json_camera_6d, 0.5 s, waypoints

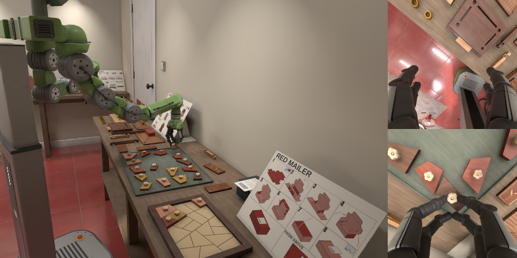R -112 81 1604, -4 95 31, -91 -16 38, 16, tips 18 -16 147, 18 16 147, -18 7 145, -18 -8 145. L -690 -179 1879, -5 95 30, 90 17 -40, 126, tips 18 74 147, 18 -74 147, -18 -74 147, -18 74 147. Base. Camera 640, 4 -95 -30
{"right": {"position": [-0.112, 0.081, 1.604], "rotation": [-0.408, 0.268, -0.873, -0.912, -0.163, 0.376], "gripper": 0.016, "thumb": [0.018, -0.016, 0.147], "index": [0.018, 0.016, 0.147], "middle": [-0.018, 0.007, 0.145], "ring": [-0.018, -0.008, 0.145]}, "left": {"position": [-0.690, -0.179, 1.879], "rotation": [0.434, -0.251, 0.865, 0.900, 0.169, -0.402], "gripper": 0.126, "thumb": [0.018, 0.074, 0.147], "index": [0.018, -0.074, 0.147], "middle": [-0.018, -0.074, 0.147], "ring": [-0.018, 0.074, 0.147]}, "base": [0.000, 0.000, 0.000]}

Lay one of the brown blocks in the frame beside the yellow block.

{"right": {"position": [-0.083, 0.137, 1.413], "rotation": [-0.659, 0.198, -0.725, -0.750, -0.235, 0.618], "gripper": 0.001, "thumb": [0.018, -0.009, 0.145], "index": [0.018, 0.007, 0.144], "middle": [-0.018, 0.006, 0.144], "ring": [-0.018, -0.007, 0.144]}, "left": {"position": [-0.690, -0.180, 1.877], "rotation": [0.434, -0.252, 0.865, 0.900, 0.170, -0.402], "gripper": 0.126, "thumb": [0.018, 0.074, 0.147], "index": [0.018, -0.074, 0.147], "middle": [-0.018, -0.074, 0.147], "ring": [-0.018, 0.074, 0.147]}, "base": [0.000, 0.000, 0.000]}
